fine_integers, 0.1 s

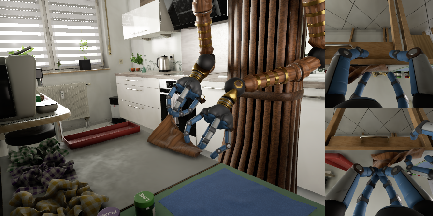R 431 -77 871, 71 0 -71, 50 71 50, 8, tips 0 -15 176, 7 -2 173, 0 13 174, -10 1 174. L 440 87 771, 71 0 -71, -50 71 -50, 87, tips 0 53 179, 54 0 179, 0 -53 179, -54 0 179. Base. Camera 1007 630 1100, -58 -79 -22, -80 60 -5
43143,-7730,87072,9147,22070,3723,780,0,-1489,17571,740,-158,17309,40,1251,17443,-979,90,17413,44017,8654,77129,-9087,22075,-3809,8696,0,5332,17901,5359,25,17863,2,-5324,17892,-5355,8,17912,0,0,0

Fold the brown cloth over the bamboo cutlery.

43138,-7734,87074,9147,22070,3725,0,0,-953,17236,63,34,16901,38,344,16926,-83,-22,16902,45372,8555,77200,-9084,22086,-3814,8714,0,5341,17898,5372,26,17856,2,-5337,17885,-5369,9,17905,20,12,-5
